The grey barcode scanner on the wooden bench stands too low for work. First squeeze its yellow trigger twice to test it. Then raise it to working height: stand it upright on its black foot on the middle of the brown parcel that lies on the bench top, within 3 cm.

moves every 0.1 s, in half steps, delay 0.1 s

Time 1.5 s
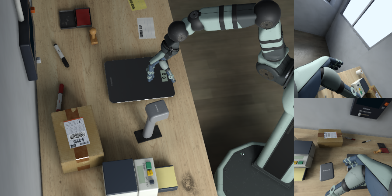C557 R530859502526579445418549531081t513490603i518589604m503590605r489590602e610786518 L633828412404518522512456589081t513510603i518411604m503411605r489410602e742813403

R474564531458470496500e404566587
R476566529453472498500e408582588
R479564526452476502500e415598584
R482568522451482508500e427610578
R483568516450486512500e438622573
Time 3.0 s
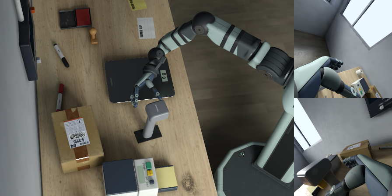C557 R521900504533524409406500467081t513490603i518589604m503590605r489590602e572846558 L633829412404518522512456589081t513510603i518411604m503411605r489410602e742813403

hold
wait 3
R506496500
hold
R504496501
hold
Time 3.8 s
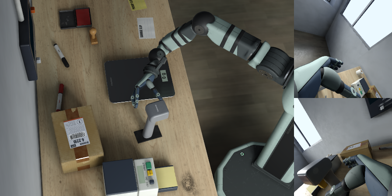C557 R521899504532524409406501467081t513490603i518589604m503590605r489590602e572845558 L633829412404518522512456589081t513510603i518411604m503411605r489410602e742813403

hold
R516508471500500502500t500501500i500499500m500499500r500499500
R527518443t500504501i500496501m500495500r500495500
R528516439t500504501i500495501e490496481
R524514446t500506501i500493501m500495500r500495500e489498479
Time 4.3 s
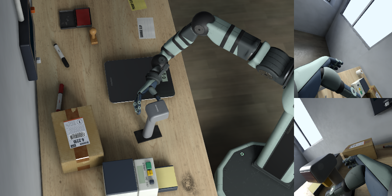C557 R525902494532524408406500467080t513493604i518585605m503586605r490586602e571844556 L633829412404518522512456589081t513510603i518411604m503411605r489410602e742813403

R518510461t500507500i500494500m500495500r500495500e491502485
R512504478i500496500m500495500r500495500
R506502491t500504500i500496500m500495500r500495500
R503498497t500506500i500495500m500495500r500495500
Rt500506500m500495500r500495500
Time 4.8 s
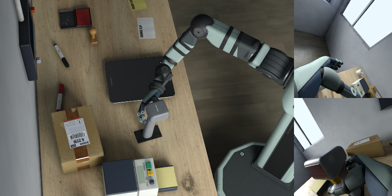C557 R527904488532524409406500467066t513500604i518578605m503579605r490579602e570844554 L633829412404518522512456589081t513510603i518411604m503411605r489410602e742813403

Rt500505500i500496500m500495500r500495500
Rt500505500i500495500m500495500r500495500
Rt500505500m500495500r500499500
R504498501t500501500i500495500m500495500r500501500
Rt500508500i500497500m500498500r500499500
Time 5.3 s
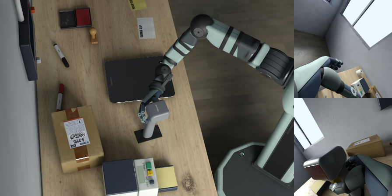C557 R527904488532524409406500467053t512506604i518571605m504572605r490574602e570844554 L633829412404518522512456589081t513510603i518411604m503411605r489410602e742813403

Rt502524497i500489499m500495499r500497500
Rt503538491i500481497m500491498r500495500
Rt505536489i499479496m500488497r500494500
Rt505537487i499474494m500484497r500494500
Rm500483497r500494500
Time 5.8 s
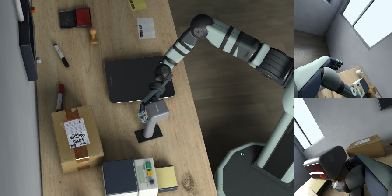C557 R527904488532524409406499467044t511513604i518569605m504571605r490573602e570844554 L633829412404518522512456589081t513510603i518411604m503411605r489410602e742813403

Rt506537487m500484497
Rt504529492i499481497m500489498r500496500
R504498501498500500500t501511499i500494500m500497500r500499500
Rt500501500i500501500m500501500r500501500
Rt500501500i500501500m500501500r500502500
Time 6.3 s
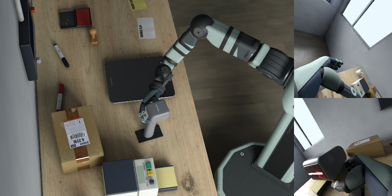C557 R528904488532523408406499467046t511511605i518569605m503570605r490572602e570845554 L633829412404518522512456589081t513510603i518411604m503411605r489410602e742813403

Rt500501500i500502500m500501500
Rt501501500m500501500r500502500
Rt501500500i500503500m500503500r500503500
Rt501495500i500506500m500507500r500507500
Rt501490499i500510499m500511499r500509500
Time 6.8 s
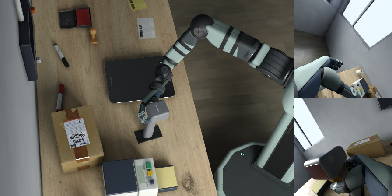C557 R528904488532523408406499467054t512507605i518573605m503575605r489576602e570845554 L633829412404518522512456589081t513510603i518411604m503411605r489410602e742813403

Rt501488499i500509499m500510499r500508500
Rt501494500i500504500m500504500r500504500
Rt500499500i500499500m500499500r500500499
Rm500497500r500498500
Rt500503500i500497500m500498500r500499500
Rt500506500i500495500m500496500r500497500
Rt500506500i500493500m500494500r500495500
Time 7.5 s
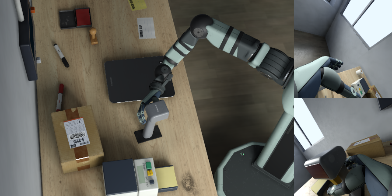C557 R528904488532523408406499467070t512499604i518580605m503582605r489583602e570845554 L633829412404518522512456589081t513510603i518411604m503411605r489410602e742813403

R502498499t500506500i500493500
Rt500506500i500493500m500495500r500495500
Rt500506500i500494500m500495500r500495500
Rt500501500i500499500m500495500r500495500
Rm500495500r500495500
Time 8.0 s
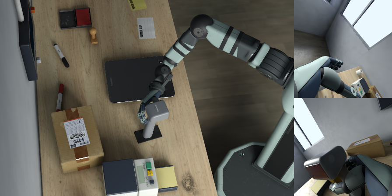C557 R527904487532523408406499467054t512506604i518571605m503574605r489575602e570845554 L633829412404518522512456589081t513510603i518411604m503411605r489410602e742813403

Rt501507500i500496500m500499500r500494500
Rt502524497i499487499m500495499r500498500
Rt503538491i499480497m500491499r500496500
Rt504538489i499478496m500489499r500494500
Rt505538488i499475495m500486498
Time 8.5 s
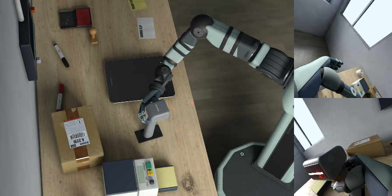C557 R527904487532523408406499467045t511512604i518569605m503571605r489572602e570845554 L633829412404518522512456589081t513510603i518411604m503411605r489410602e742813403

Rt506538487i500474494r500493499
hold
Rt506540486
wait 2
Rt503521496i499487498m500494499r500497500
Rt501500500i500499500m500499500r500499500
R504498501499500498500t500499500i500501500m500501500r500501500
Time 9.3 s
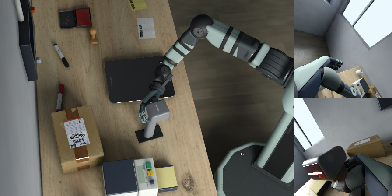C557 R527904487532523408406499467045t511511605i518568605m503569605r489571602e570845554 L633829412404518522512456589081t513510603i518411604m503411605r489410602e742813403

hold
R502496500500500500500t500501500i500501500m500501500r500502500
R502498500500500502500t501502500i500501500m500501500
R502512499494500509500t501499500i500505500m500505500r500505500
R500526498489498518500t501494500i500509500m500509500r500508500
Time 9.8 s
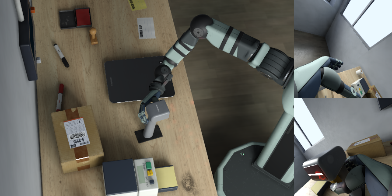C557 R527905487532522408406498466052t511506605i519571605m503572605r489573602e570846554 L633829412404518522512456589081t513510603i518411604m503411605r489410602e742813403

R500528500487498519500t501491500i499513500m500512500r500510500
R500522500488500514500t501491500i499509500r500508500
R502512499494500509500t501496500i499503500m500504500r500504500
Ri500498500m500499500r500501500
Rt500501500i500497500m500498500r500499500
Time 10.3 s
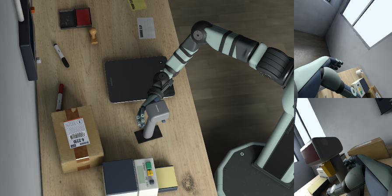C557 R527911487531517407407483466074t513497605i518583605m503584605r489584602e573862561 L633829412404519522512456589081t513510603i518411604m503411605r489410602e742813403

Rm500497500r500498500
Rt500501500m500499500
R498498500498502500500t500504500i500496500m500496500r500496500
R495498497496502499500t500504500i500495500m500495500r500495500
R497498497498500500500t500504500i500495500m500495500r500495500
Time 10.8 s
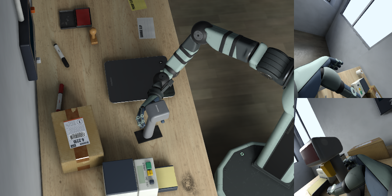C557 R526911486530517406407483467066t513500605i518578605m503580605r489581602e573863561 L633829412404518522512456589081t513510603i518411604m503411605r489410602e742813403

R499498498502500500500t500504500i500495500m500495500r500495500
Rt500504500i500495500m500495500r500495500
Rt500504500i500495500m500495500r500495500
Rt500504500i500495500m500495500r500495500
Rt500504500i500495500m500495500r500495500
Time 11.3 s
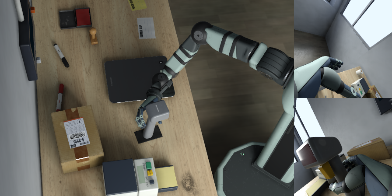C557 R525911486530517406407483467053t513506605i518570605m503572605r489573602e573863562 L633829412404518522512456589081t513510603i518411604m503411605r489410602e742813403

Rt500504500i500495500m500495500r500495500
Rt500504500i500495500m500495500r500495500
Rt500504500i500495500m500495500r500495500
Rt500504500i500495500m500495500r500495500
Rt500504500i500501500m500495500r500495500
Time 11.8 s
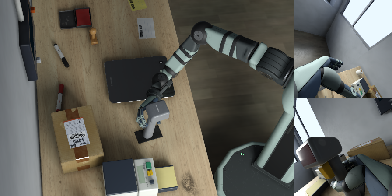C557 R525911486530517406407483467038t513512605i518562605m503563605r489564602e573863562 L633829412404518522512456589081t513510603i518411604m503411605r489410602e742813403

Rt500504500i500502500m500495500r500495500
Rt500504500i500502500m500495500r500495500
Rt500505500m500500499r500495500
Rt500504499i500497499m500499499
Rt500513498i500492499m500496499r500498499
Rt501521495i500488498m500493499r500496499
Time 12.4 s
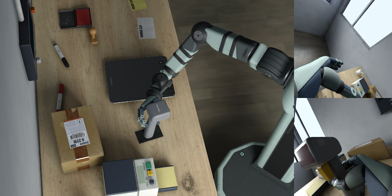C557 R525911486530517406407483467033t513515605i518562605m503560605r489559603e573863562 L633829412404518522512456589081t513510603i518411604m503411605r489410602e742813403

Rt502523494i500489498m500492498
R502494500t502524493i500489497m500491497
R502474500r501496499
R502450500i499489497
R498430500
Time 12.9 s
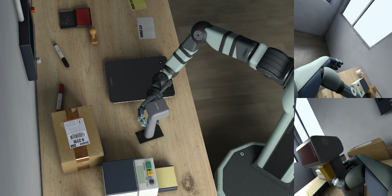C557 R525909486530517406407483467029t513518604i518559605m503559605r489559602e573861561 L633829412404519522512456589081t513510603i518411604m503411605r489410602e742813403

R491414496500504500500
R479408495500512500500
R465406491498520500500
R453418490500530500500
R445438490500534500500
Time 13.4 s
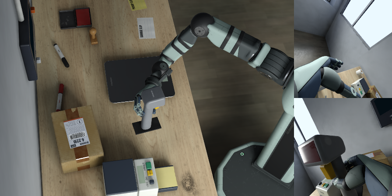C557 R519886484521517404404483476029t514518604i517559605m503559605r490558602e570838551 L633829412404518522512456589081t513510603i518411604m503411605r489410602e742813403

R437454488500536500500t500522494r500496499e502460468
R434466485500536500500e500468461
R430474482500536500500
R424482483500536500500
R416486483501536502500
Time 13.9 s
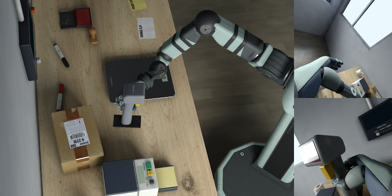C557 R500874481488517402402484509029t514518604i517559605m503559605r489558602e571826542 L633829412404519522512456589081t513510603i518411604m503411605r489410602e742813403

R412494482502536500500
R412500482500534500500
R413502484500532500500
R421506486500526500500t499523493i500490498
R429508486500520500500
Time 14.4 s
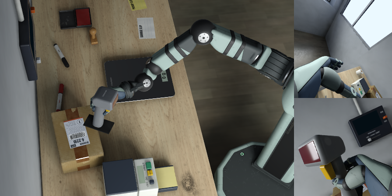C557 R472873475456517412410483541029t513518604i517559605m503559605r489558602e565833531 L633829412404519522512456589081t513510603i518411604m503411605r489410602e742813403

R440512491502516499500
R450512494502510499500
R462510497500506500500
R473510499
R487504501
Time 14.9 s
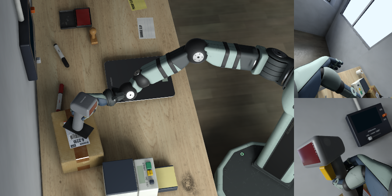C557 R457877472448517416415483549029t512518604i517559605m503559605r489559602e562843522 L633829412404519522512456589081t513510603i518411604m503411605r489410602e742813403

hold
hold
hold
hold
R503506497504500499500
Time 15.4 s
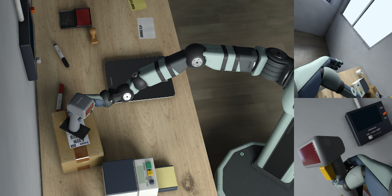C557 R455878472448517416415483550029t512518604i517559605m503559605r489559602e562846520 L633829412404518522512456589081t513510603i518411604m503411605r489410602e742813403

R502514492509500496500
R502514492511500497500
R503512495511500499500
R505514497507500498500
R504516499
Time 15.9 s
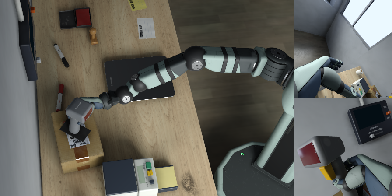C557 R455882471448524418414481548029t512518604i517559605m503559605r489559602e562847518 L633829412404518522512456589081t513510603i518411604m503411605r489410602e742813403

R504512499
R504506499
R506502501
R506500501502500500500
hold
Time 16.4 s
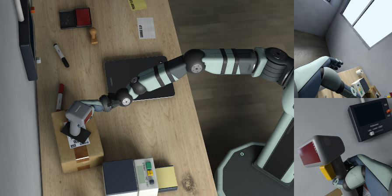C557 R455885470448525418414481548029t513518604i517559605m503559605r489559602e562849517 L633829412404518522512456589081t513510603i518411604m503411605r489410602e742813403

hold
R504500501498500500500t500517496i500492499m501493499
R504500501498500501500t500506499i500497500m500498500r500499500
Rt500499500i500500499m499500500r500501500
Ri500500499m500500499
